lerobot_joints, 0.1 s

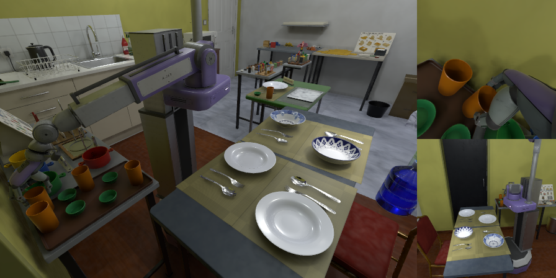R joints 112 77 182 8 -41 -13, -205 -711 84, 0 0 -100, -23 -97 0, 50, tips 15 13 122, 24 78 123, 6 79 123, -8 30 75, -17 31 66. Torso joints 693. Base. Camera 564 -867 609, -41 74 -53, 89 46 -3
{"j1.pos": 112.1, "j2.pos": 77.2, "j3.pos": 182.3, "j4.pos": 8.0, "j5.pos": -40.8, "j6.pos": -13.1, "grip.pos": 54, "thumb_x.pos": 15.5, "thumb_y.pos": 13.4, "thumb_z.pos": 122.2, "index_x.pos": 23.6, "index_y.pos": 78.0, "index_z.pos": 123.0, "middle_x.pos": 5.8, "middle_y.pos": 78.6, "middle_z.pos": 122.7, "ring_x.pos": -8.2, "ring_y.pos": 30.2, "ring_z.pos": 74.6, "little_x.pos": -17.0, "little_y.pos": 30.9, "little_z.pos": 66.1, "t1.pos": 692.9, "forward.pos": 0.0, "left.pos": 0.0, "turn_left.pos": 0.0}

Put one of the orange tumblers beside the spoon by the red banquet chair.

{"j1.pos": 112.0, "j2.pos": 78.9, "j3.pos": 177.7, "j4.pos": 7.7, "j5.pos": -42.4, "j6.pos": -12.7, "grip.pos": 37, "thumb_x.pos": 16.4, "thumb_y.pos": 32.8, "thumb_z.pos": 118.3, "index_x.pos": 22.5, "index_y.pos": 66.3, "index_z.pos": 122.1, "middle_x.pos": 5.8, "middle_y.pos": 66.7, "middle_z.pos": 120.1, "ring_x.pos": -8.2, "ring_y.pos": 29.2, "ring_z.pos": 70.5, "little_x.pos": -16.0, "little_y.pos": 29.9, "little_z.pos": 62.0, "t1.pos": 693.0, "forward.pos": 0.0, "left.pos": -0.1, "turn_left.pos": 0.0}
